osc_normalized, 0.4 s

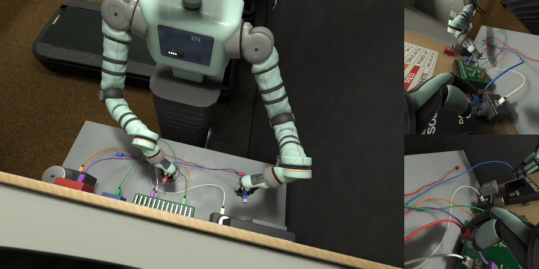R 463 26 132, 35 -10 -93, 21 98 -2, 11, tips 12 28 104, 19 51 106, 5 51 105. L 478 312 266, 35 6 -93, -16 99 0, 11, tips 13 -26 105, 20 -50 105, 6 -49 105. Base. Camera 625 134 960, -42 -1 -91, -21 97 9

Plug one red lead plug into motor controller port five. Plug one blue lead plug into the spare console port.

[0.268, 0.188, -0.187, 0.015, 0.042, 0.298, 1.00, 0.000, 0.000, 0.000, 0.000, 0.000, 0.000, 0.000, 0.000, 0.000, 0.253, -0.080, -0.136, -0.010, 0.049, -0.272, 1.00, 0.000, -0.007, 0.000, 0.000, 0.000, 0.000, 0.000, 0.000, 0.000, 0.000, 0.000, 0.000]
